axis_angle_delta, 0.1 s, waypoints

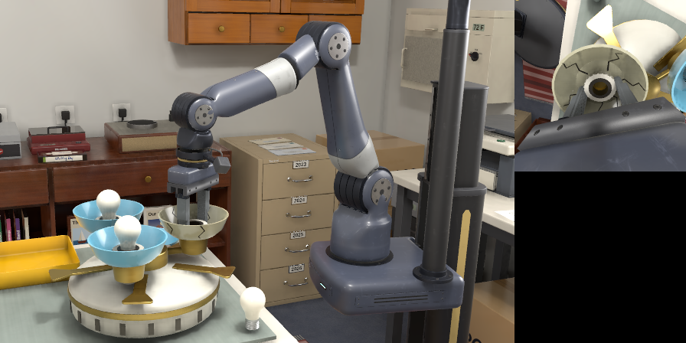R 486 190 178, 1 0 -100, 65 76 1, 53. Base. Camera 609 1423 606, -19 -95 -25, -98 19 2

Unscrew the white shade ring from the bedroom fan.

position: 0.0 0.1 0.1; rotation: -0.01 0.02 1.00 28.0; gripper: 4.3
base: 0.1 0.0 0.0
